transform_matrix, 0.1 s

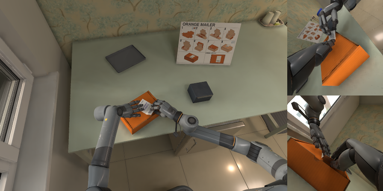R 629 55 1097, 61 45 -65, 55 35 76, 4, tips 17 33 124, 24 54 126, 6 55 125, -13 57 121. L 659 205 1057, 20 -6 -98, -17 98 -9, 26, tips 58 -103 74, 33 -141 98, 6 -150 105, -22 -144 97. Base. Camera 223 277 1938, 51 -20 -84, -34 -94 2
right matrix: -0.574 0.550 0.606 0.629 0.818 0.353 0.455 0.055 0.036 0.757 -0.653 1.097; gripper: 0.004; thumb: 0.017 0.033 0.124; index: 0.024 0.054 0.126; middle: 0.006 0.055 0.125; ring: -0.013 0.057 0.121
left matrix: -0.964 -0.175 0.201 0.659 -0.190 0.980 -0.057 0.205 -0.187 -0.093 -0.978 1.057; gripper: 0.026; thumb: 0.058 -0.103 0.074; index: 0.033 -0.141 0.098; middle: 0.006 -0.150 0.105; ring: -0.022 -0.144 0.097
base: 0.000 0.000 0.000

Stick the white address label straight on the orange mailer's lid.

right matrix: -0.574 0.550 0.606 0.628 0.818 0.353 0.454 0.055 0.036 0.757 -0.653 1.096; gripper: 0.000; thumb: 0.017 0.039 0.124; index: 0.024 0.052 0.125; middle: 0.006 0.051 0.124; ring: -0.013 0.053 0.121
left matrix: -0.965 -0.173 0.198 0.657 -0.185 0.982 -0.045 0.215 -0.187 -0.080 -0.979 1.059; index: 0.033 -0.142 0.097; middle: 0.006 -0.153 0.101
